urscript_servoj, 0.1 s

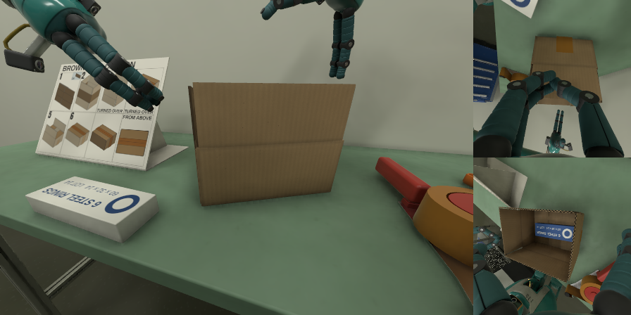R joints 130 77 -104 91 -48 64 -66, 551 -197 250, 18 44 -88, 16 -89 -42, 126, tips 0 -102 126, 12 102 129, -12 102 129. L joints 82 70 -51 111 -68 62 60, 468 82 172, 5 -66 -75, 100 8 -1, 0, tips 0 5 145, 12 -2 146, -12 -2 146. Torso joints 448. Base. Head -8 22. Camera 197 -13 176, 92 -13 -37, -14 -99 0
servoj([2.2759, 1.3443, -1.8177, 1.5800, -0.8296, 1.1165, -1.1497]) # right
rq_move(0) # right
set_thumb([0.000, -0.102, 0.126]) # right
set_index([0.012, 0.102, 0.129]) # right
set_middle([-0.012, 0.102, 0.129]) # right
servoj([1.4294, 1.2217, -0.8834, 1.9313, -1.1920, 1.0874, 1.0537]) # left
rq_move(255) # left
set_thumb([0.000, 0.005, 0.145]) # left
set_index([0.012, -0.002, 0.146]) # left
set_middle([-0.012, -0.002, 0.146]) # left
set_torso([0.448])
set_base([0.000, 0.000, 0.0000])
set_head([-0.1386, 0.3842])

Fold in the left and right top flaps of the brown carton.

servoj([2.2550, 1.3548, -1.8275, 1.6321, -0.8584, 1.0618, -1.1139]) # right
set_thumb([0.000, -0.089, 0.136]) # right
set_index([0.012, 0.089, 0.137]) # right
set_middle([-0.012, 0.089, 0.137]) # right
servoj([1.4462, 1.1848, -0.8916, 1.8995, -1.1932, 1.1031, 1.0377]) # left
set_thumb([0.000, -0.021, 0.127]) # left
set_index([0.012, 0.019, 0.133]) # left
set_middle([-0.012, 0.019, 0.133]) # left
